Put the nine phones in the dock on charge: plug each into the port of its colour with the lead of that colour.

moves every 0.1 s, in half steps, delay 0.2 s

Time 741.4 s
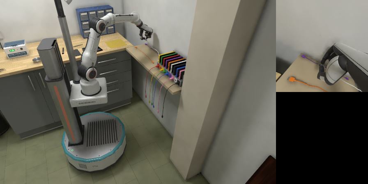C538 R515685694499599515590495543001t524551656i526582658m509564589r485561579l469559572e425613583

R471562559502498498500
R474552550
R479542540t503510495
R486532527
R493524515
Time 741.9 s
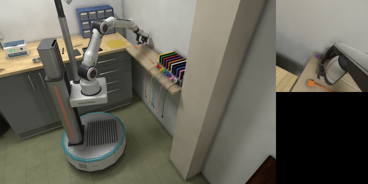C538 R507703711499599515589494545001t524551656i526582658m509564589r485561579l469559572e427620595

R495516506
R496510502
R498506500
hold
hold
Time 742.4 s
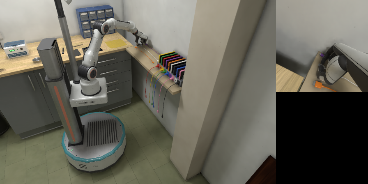C538 R505709714499599515589494545001t526551656i526582658m509564589r485561579l469559572e428622599

R498498496
hold
hold
Rt500505498i500495498
Rt500501500i500499500l500500501
